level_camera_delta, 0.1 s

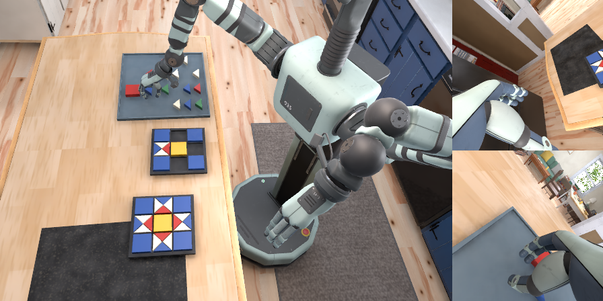R -216 971 911, -1 100 -2, -100 -1 -10, 29, tips 13 18 105, 20 60 106, 5 60 106, -9 34 55. L 173 609 253, 1 100 0, 82 0 57, 81, tips 13 10 103, 18 -89 104, 3 -89 105, -11 -90 102. Base. Camera 1021, 7 82 56, 100 -8 0

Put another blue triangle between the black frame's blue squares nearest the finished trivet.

R485501545500500500500t500499500m500500500r500500500 L501494501499500501500
